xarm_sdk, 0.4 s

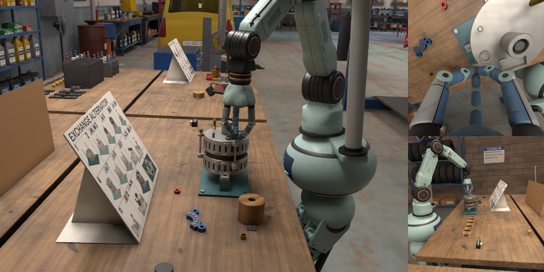R 306 349 178, 1 0 -100, -81 -58 -1, 8, tips 0 -12 146, 11 6 146, -10 5 146. Base. Camera 358 1418 536, 4 -95 -32, -100 -5 3
arm.set_servo_cartesian([305.8, 349.5, 177.6, -179.5, -0.2, -54.6])
arm.set_gripper_position(45)
arm.move_thumb(0.0, -11.9, 146.0)
arm.move_index(10.7, 6.3, 146.0)
arm.move_middle(-9.6, 5.4, 146.1)
base.move(0.0, 0.0, 0.0)

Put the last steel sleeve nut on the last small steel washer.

arm.set_servo_cartesian([305.8, 349.8, 175.2, -179.5, -0.2, -54.6])
arm.set_gripper_position(0)
arm.move_thumb(0.0, -0.7, 140.1)
arm.move_index(-3.3, -2.3, 137.0)
arm.move_middle(4.7, -3.1, 136.9)
